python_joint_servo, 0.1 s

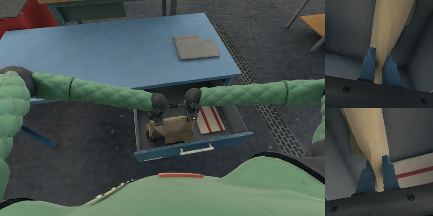R joints 51 56 -92 124 50 -75 -16, 506 -229 734, 3 0 -100, 100 -1 3, 13. L joints 69 22 -111 113 57 -73 10, 508 -55 733, 2 0 -100, -100 1 -2, 12. Torso joints 762. Base. Head -10 58. Camera 131 -15 1506, 52 -9 -85, -17 -98 0
right.servo_j([0.882, 0.982, -1.597, 2.156, 0.868, -1.301, -0.281])
right.gripper.move(0.013)
left.servo_j([1.198, 0.390, -1.944, 1.979, 0.991, -1.273, 0.170])
left.gripper.move(0.012)
torso.move(0.762)
base.move(0.000, 0.000, 0.000)
head.move(-0.174, 1.011)

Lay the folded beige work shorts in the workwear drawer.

right.servo_j([0.883, 0.970, -1.592, 2.127, 0.869, -1.292, -0.295])
right.gripper.move(0.006)
left.servo_j([1.197, 0.390, -1.941, 1.953, 0.992, -1.262, 0.148])
left.gripper.move(0.007)
